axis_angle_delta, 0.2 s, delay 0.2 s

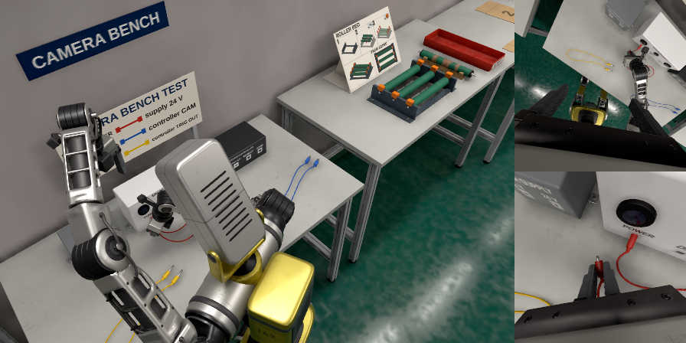R 506 -174 74, 41 9 -91, 21 -98 0, 13. L 404 0 545, 0 0 -100, 0 -100 0, 110. Base. Camera -249 434 1281, 32 -61 -72, -90 -43 -4

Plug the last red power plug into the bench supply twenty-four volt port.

right position: 4.3 6.6 -0.5; rotation: -0.01 -0.02 -1.00 17.7; gripper: 0.0
left position: 0.0 0.0 0.0
base: 0.0 0.0 0.0
